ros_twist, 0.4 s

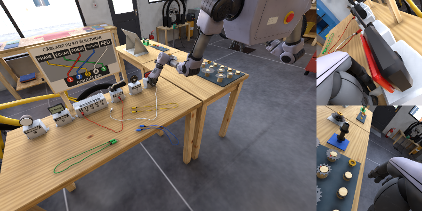R 400 -330 214, 0 2 -100, 100 0 0, 96, tips 15 -12 123, 26 105 124, 5 106 125, -16 106 122, -40 102 103. L 447 411 47, 0 0 -100, 34 -94 0, 6, tips 15 -36 124, 21 -58 126, 5 -57 125, -12 -43 55, -28 -40 51. Base. Camera -563 698 672, 74 -23 -63, -35 -93 -7

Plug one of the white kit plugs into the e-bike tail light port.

right_twist: {linear: {x: 0.000, y: 0.000, z: 0.000}, angular: {x: 0.00, y: 0.00, z: 0.00}}
right_gripper: {position: 0.096}
right_thumb: {thumb_x: 0.000, thumb_y: 0.000, thumb_z: 0.000}
right_index: {index_x: 0.000, index_y: 0.000, index_z: 0.000}
right_middle: {middle_x: 0.000, middle_y: 0.000, middle_z: 0.000}
right_ring: {ring_x: 0.000, ring_y: 0.000, ring_z: 0.000}
right_little: {little_x: 0.000, little_y: 0.000, little_z: 0.000}
left_twist: {linear: {x: 0.012, y: 0.003, z: 0.003}, angular: {x: 0.00, y: -0.02, z: 0.00}}
left_gripper: {position: 0.000}
left_thumb: {thumb_x: 0.000, thumb_y: 0.000, thumb_z: 0.000}
left_index: {index_x: 0.000, index_y: 0.000, index_z: 0.000}
left_middle: {middle_x: 0.000, middle_y: 0.000, middle_z: 0.000}
left_ring: {ring_x: 0.000, ring_y: 0.000, ring_z: 0.000}
left_little: {little_x: 0.000, little_y: 0.000, little_z: 0.000}
cmd_vel: {linear: {x: 0.000, y: 0.000}, angular: {z: 0.000}}
